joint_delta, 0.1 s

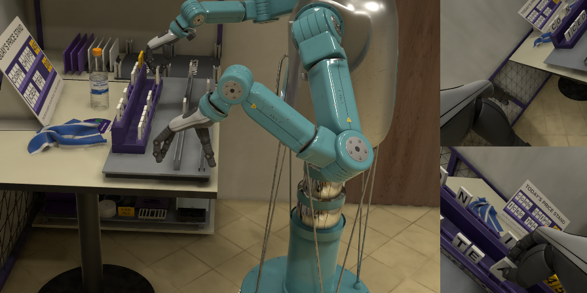R joints 65 42 -65 97 42 -64 42, 584 -190 930, 5 1 -100, 98 21 5, 4, tips 15 37 124, 24 55 125, 6 56 125. L joints -24 39 54 134 63 -87 -1, 304 464 974, 0 0 -100, -100 0 0, 96, tips 15 12 123, 21 -106 124, 4 -106 125. Torso joints 323. Base. Camera 1 1589 1599, 18 -87 -45, -97 -22 4

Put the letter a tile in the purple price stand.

R506455495456484502500496t502510497i499495498m500495498 L500499500501500500500500
